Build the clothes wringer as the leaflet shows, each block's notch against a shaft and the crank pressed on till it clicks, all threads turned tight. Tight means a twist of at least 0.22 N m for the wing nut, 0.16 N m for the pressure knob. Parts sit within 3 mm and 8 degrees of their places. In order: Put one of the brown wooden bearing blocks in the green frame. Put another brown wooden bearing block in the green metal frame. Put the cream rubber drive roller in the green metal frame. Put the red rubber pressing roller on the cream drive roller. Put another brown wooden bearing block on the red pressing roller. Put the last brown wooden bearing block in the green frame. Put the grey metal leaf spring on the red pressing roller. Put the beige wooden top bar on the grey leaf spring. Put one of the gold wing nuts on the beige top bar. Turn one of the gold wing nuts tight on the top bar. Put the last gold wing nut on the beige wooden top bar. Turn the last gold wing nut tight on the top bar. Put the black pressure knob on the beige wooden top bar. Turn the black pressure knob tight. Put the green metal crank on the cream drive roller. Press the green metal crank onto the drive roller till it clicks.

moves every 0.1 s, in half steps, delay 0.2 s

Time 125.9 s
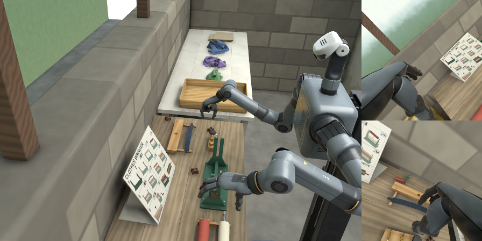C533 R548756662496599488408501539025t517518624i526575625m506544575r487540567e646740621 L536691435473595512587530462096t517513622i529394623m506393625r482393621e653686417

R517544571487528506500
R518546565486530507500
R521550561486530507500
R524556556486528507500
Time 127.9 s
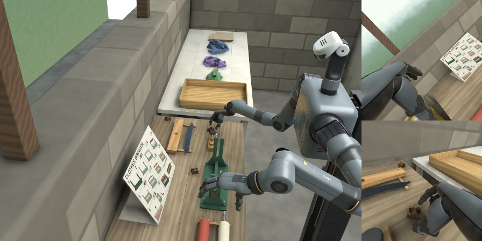C533 R562798702459586469454509588025t517517624i526575625m506544575r487540567e643739622 L536691435473595512587530462096t517513622i529394623m506393625r482393621e653686417

R496522501
R500514500
hold
hold
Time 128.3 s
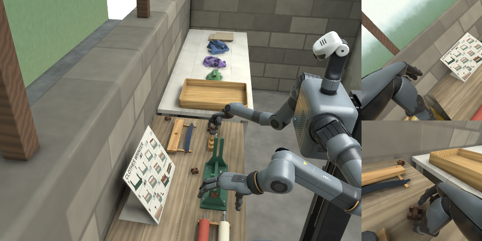C533 R560804703458586470455509589025t517518624i526575625m506544575r487540567e640738624 L536691435473595512587530462096t517513622i529394623m506393625r482393621e653686417

hold
hold
R498502500500498500500t500503500i500496500
R498502502t500506500i500494500
Ri500494500
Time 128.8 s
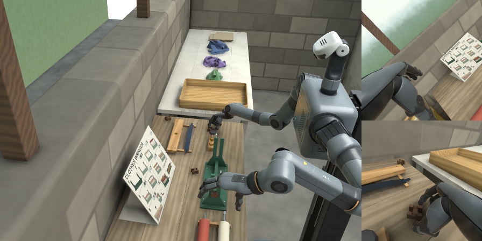C533 R560804703458586470455509589025t517518624i526575625m506544575r487540567e640738624 L536691435473595512587530462096t517513622i529394623m506393625r482393621e653686417

Rt500505500i500494500
Rt500504500i500494500
Rt500504500i500494500
Rt500504500i500493500
